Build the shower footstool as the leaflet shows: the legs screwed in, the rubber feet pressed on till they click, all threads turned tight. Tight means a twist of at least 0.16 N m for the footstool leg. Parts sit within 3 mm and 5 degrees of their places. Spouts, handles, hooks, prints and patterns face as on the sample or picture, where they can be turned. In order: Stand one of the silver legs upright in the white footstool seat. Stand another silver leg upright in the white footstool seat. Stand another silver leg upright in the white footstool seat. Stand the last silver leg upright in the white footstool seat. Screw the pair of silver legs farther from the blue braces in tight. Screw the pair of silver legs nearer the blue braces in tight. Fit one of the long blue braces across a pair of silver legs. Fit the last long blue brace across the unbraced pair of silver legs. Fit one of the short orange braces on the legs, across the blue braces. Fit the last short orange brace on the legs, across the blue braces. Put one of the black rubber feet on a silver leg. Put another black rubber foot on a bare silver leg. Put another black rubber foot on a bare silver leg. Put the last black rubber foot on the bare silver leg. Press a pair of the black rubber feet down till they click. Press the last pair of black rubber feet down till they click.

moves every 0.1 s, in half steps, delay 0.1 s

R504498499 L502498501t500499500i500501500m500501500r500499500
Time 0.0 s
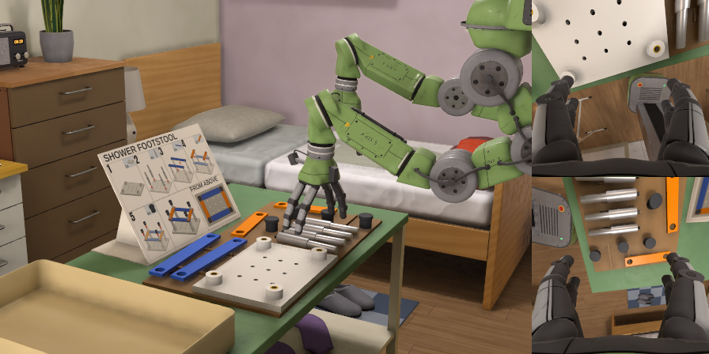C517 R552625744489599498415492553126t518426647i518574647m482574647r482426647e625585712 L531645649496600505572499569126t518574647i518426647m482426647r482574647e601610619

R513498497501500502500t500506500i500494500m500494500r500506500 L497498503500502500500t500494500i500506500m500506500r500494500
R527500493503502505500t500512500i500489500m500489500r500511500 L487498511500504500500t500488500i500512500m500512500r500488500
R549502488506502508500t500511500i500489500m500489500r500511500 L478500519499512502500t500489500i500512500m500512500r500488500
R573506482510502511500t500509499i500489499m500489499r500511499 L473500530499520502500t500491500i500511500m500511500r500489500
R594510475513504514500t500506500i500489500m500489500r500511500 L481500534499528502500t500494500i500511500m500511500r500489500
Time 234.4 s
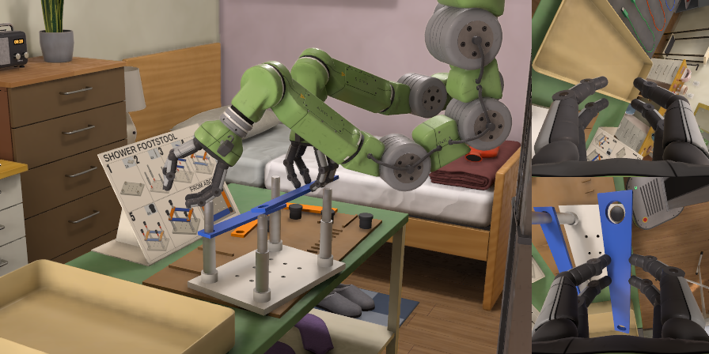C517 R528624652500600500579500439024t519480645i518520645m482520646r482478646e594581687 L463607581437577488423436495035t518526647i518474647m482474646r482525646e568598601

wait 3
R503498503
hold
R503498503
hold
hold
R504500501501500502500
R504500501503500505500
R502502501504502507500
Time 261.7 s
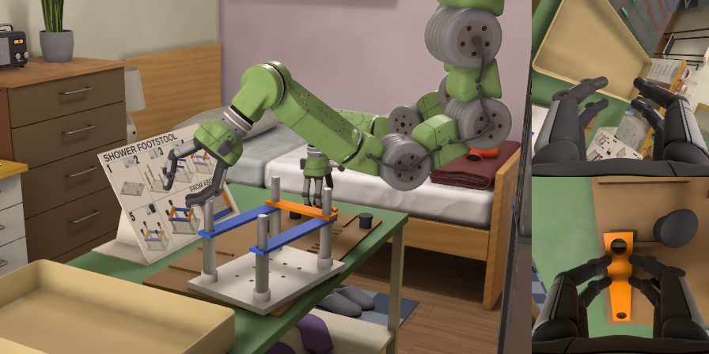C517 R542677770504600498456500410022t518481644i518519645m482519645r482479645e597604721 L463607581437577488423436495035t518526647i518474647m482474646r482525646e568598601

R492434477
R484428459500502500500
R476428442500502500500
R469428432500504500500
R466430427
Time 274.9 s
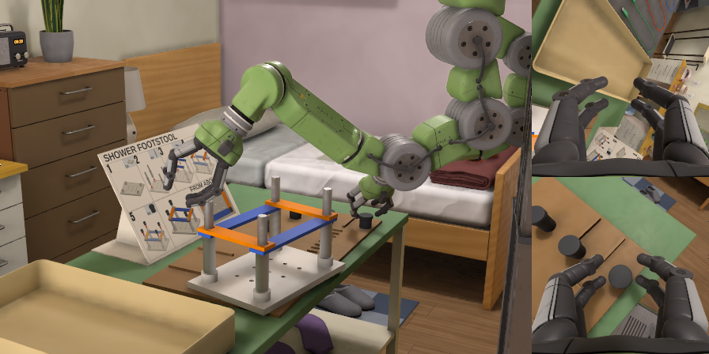C517 R573671742483578560596500528046t518469647i518531647m482531647r482469647e657601697 L463607581437577488423436495035t518526647i518474647m482474646r482525646e568598601

R500516506
R501508502
hold
hold
hold
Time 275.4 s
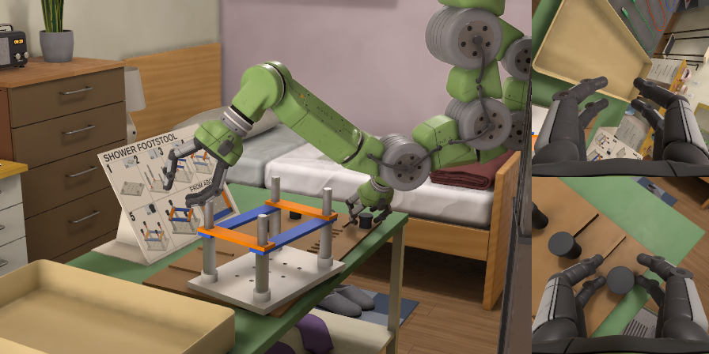C517 R572676744482578560596500528046t518469647i518531647m482531647r482469647e656602696 L463607581437577488423436495035t518526647i518474647m482474646r482525646e568598601

Rt500507500i500494500m500494500r500506500
Rt500511500i500489500m500489500r500511500
Rt500505499i500493499m500493499r500507499
Rt500502500i500499500m500498500r500502500
Rt500503500i500497500m500496500r500503500
Rt500507498i500492498m500491497r500509497
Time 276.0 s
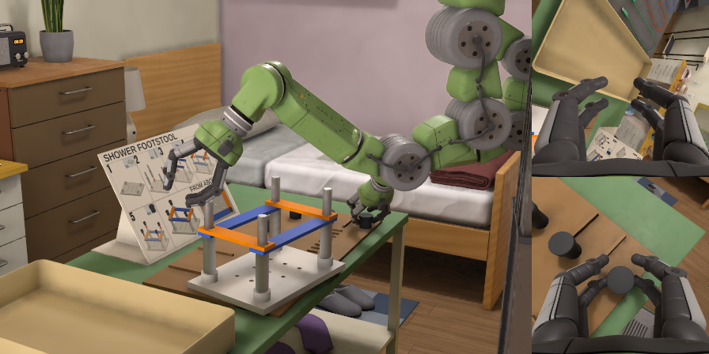C517 R572676744482578560596500528030t518477647i518523646m482524647r482477647e656602696 L463607581437577488423436495035t518526647i518474647m482474646r482525646e568598601

Rt500513495i500482494m500481493r500519493
Rt500516493i500477491m500476490r500525490
R500494500t500510496i500486494m500480492r500521492
R500484500t500491504i500511505m500500501r500501501
R501470498500498500500e510500501
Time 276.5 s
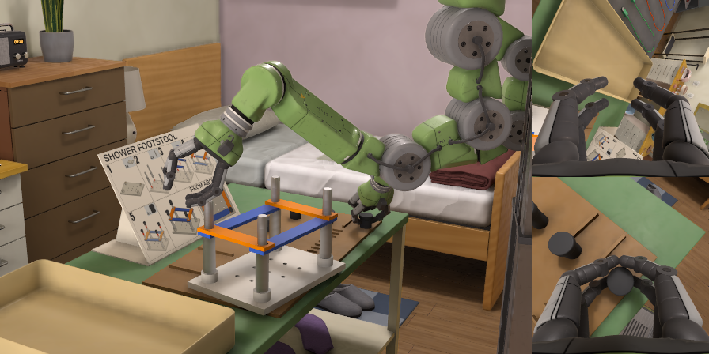C517 R572675744482578560596500528000t518492641i518505640m482520645r482480646e656602696 L463607581437577488423436495035t518526647i518474647m482474646r482525646e568598601

R498452491500496500500m500500502
R491438479498492499500m500498501
R485432463497484497500
R478432449495478497500m500496499r500503499
R471434436493472496500
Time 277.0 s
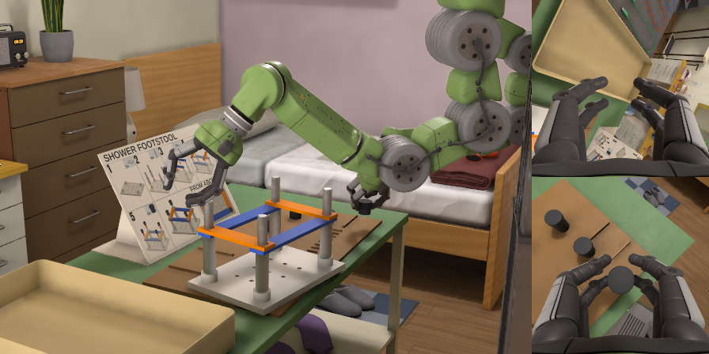C517 R571664740480578559595500533023t518480646i518519647m482522648r482478647e659599699 L463607581437577488423436495035t518526647i518474647m482474646r482525646e568598600

R469436430493470496500r500504499
R468438425495468497500m500496498
R468440425495468497500m500495498r500505499
R466440425494468498500
R465442422496468499500
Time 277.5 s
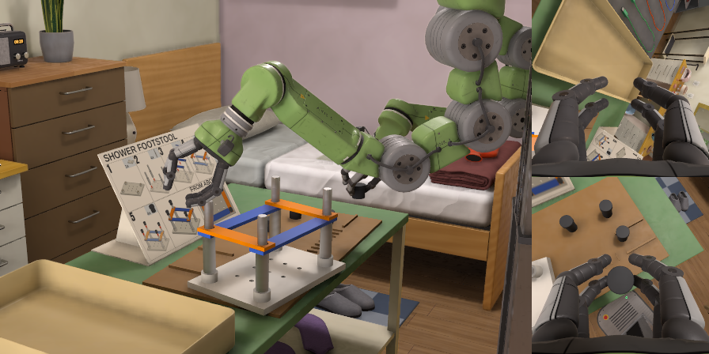C517 R563647722468582548583499556023t518480646i518520647m482522647r482478647e657597710 L463607581437577488423436495035t518526647i518474647m482474646r482525646e568598601

R465444420498466499500r500506498
R466448418498466501500m500495498
R464450418499468504500r500507498
R464454418499468504500m500494498
R464458416501468504500
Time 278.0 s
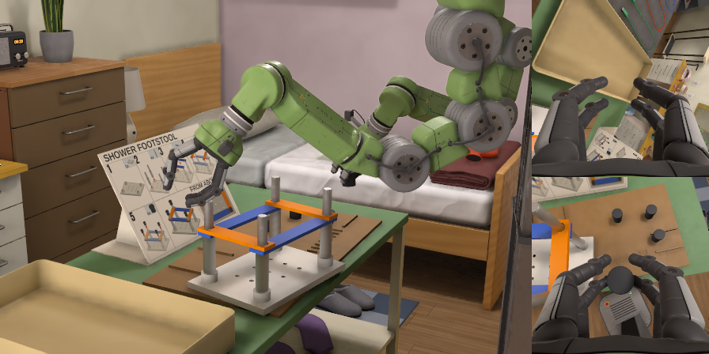C517 R551631698454582534560500580023t518480646i518520647m482522647r482478647e645597715 L463607581437577488423436495035t518526647i518474647m482474646r482525646e568598601

R463462414501468504500m500493499r500507498
R463464414501468504500
R466470418502468507500
R470480428502472507500m500493498r500508498
R478492444502480507500
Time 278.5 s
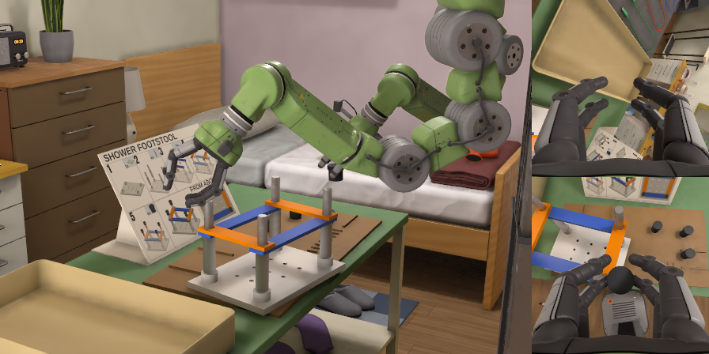C517 R541621675443580521534500594023t518480646i518520647m482521647r482479647e631598710 L463607581437577488423436495035t518526647i518474647m482474646r482525646e568598601

R488502466501488504500m500492498
R496504484499492502500
Rr500509497
hold
hold
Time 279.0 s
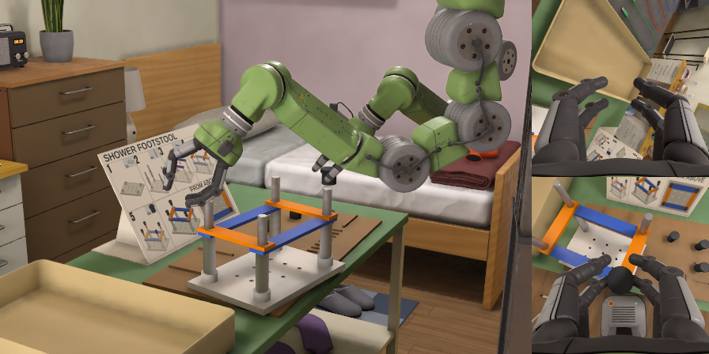C517 R537621666439578515523499597023t518480646i518520647m482521647r482479647e627599707 L463607581437577488423436495035t518526647i518474647m482474646r482525646e568598601

R502500501m500491497
hold
R502502501r500509497
R501502502
R501506504499502502500
R501510504m500491497r500510497
